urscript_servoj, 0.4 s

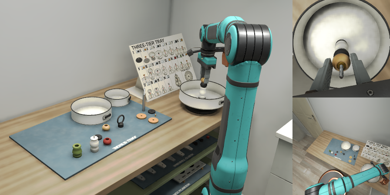R joints 0 -2 108 0 74 75, 630 1 901, 0 0 -100, 97 26 0, 36. Camera -835 310 1497, 90 -2 -43, 0 -100 4
servoj([-0.0017, -0.0299, 1.8819, -0.0006, 1.2892, 1.3121])
rq_move(172)

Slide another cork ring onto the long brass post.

servoj([-0.0034, -0.0341, 1.8588, -0.0006, 1.3173, 1.3137])
rq_move(151)
